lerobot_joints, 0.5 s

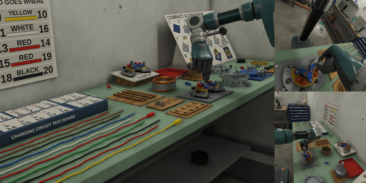R joints 73 56 -88 80 117 -90 -113, 465 -265 71, -1 0 -100, -69 72 0, 1, tips 15 35 124, 16 58 125, 6 45 63, -10 43 56, -22 42 51. Torso joints 764. Base. Camera -178 815 368, 66 -71 -27, -74 -67 -4
{"j1.pos": 73.0, "j2.pos": 56.4, "j3.pos": -88.2, "j4.pos": 80.1, "j5.pos": 117.3, "j6.pos": -90.3, "j7.pos": -113.4, "grip.pos": 1, "thumb_x.pos": 15.1, "thumb_y.pos": 35.5, "thumb_z.pos": 124.0, "index_x.pos": 16.1, "index_y.pos": 58.4, "index_z.pos": 125.3, "middle_x.pos": 6.4, "middle_y.pos": 45.2, "middle_z.pos": 62.8, "ring_x.pos": -10.1, "ring_y.pos": 43.2, "ring_z.pos": 55.6, "little_x.pos": -22.0, "little_y.pos": 42.0, "little_z.pos": 50.6, "t1.pos": 764.3, "forward.pos": 0.0, "left.pos": 0.0, "turn_left.pos": 0.0}

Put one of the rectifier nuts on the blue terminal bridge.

{"j1.pos": 72.0, "j2.pos": 55.9, "j3.pos": -88.3, "j4.pos": 79.3, "j5.pos": 116.9, "j6.pos": -89.6, "j7.pos": -114.1, "grip.pos": 0, "thumb_x.pos": 16.1, "thumb_y.pos": 46.6, "thumb_z.pos": 120.2, "index_x.pos": 17.7, "index_y.pos": 48.3, "index_z.pos": 122.0, "middle_x.pos": 6.4, "middle_y.pos": 45.2, "middle_z.pos": 62.7, "ring_x.pos": -10.4, "ring_y.pos": 42.6, "ring_z.pos": 55.7, "little_x.pos": -21.5, "little_y.pos": 41.6, "little_z.pos": 51.0, "t1.pos": 764.3, "forward.pos": 0.1, "left.pos": 0.0, "turn_left.pos": 0.0}
